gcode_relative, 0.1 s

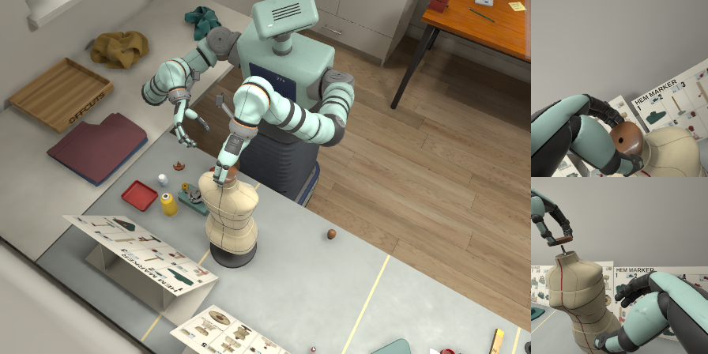R 524 -29 387, 3 83 -56, 100 -3 0, 50, tips 13 8 105, 17 70 105, 3 70 105. L 637 132 481, 3 -17 -98, -98 -20 0, 48, tips 12 -10 104, 18 -70 105, 4 -73 105. Base. Camera 1043 446 1263, -48 -24 -85, -49 87 3

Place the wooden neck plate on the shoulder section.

T1 G91 G1 X0.0 Y0.0 Z0.0 A0.0 B0.0 C0.0 S50.2
T2 G91 G1 X-0.2 Y0.2 Z-1.5 A0.1 B0.2 C0.0 S33.9
